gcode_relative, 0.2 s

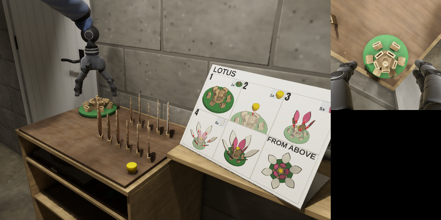R 447 -962 110, 0 -1 -100, 32 95 -1, 152, tips 0 -88 176, 15 87 178, -15 87 178. Base. Camera -790 -1012 511, 90 -21 -38, -22 -98 1

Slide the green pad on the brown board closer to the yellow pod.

G91 G1 X0.3 Y0.1 Z-5.8 A0.0 B0.0 C0.0 S152.3
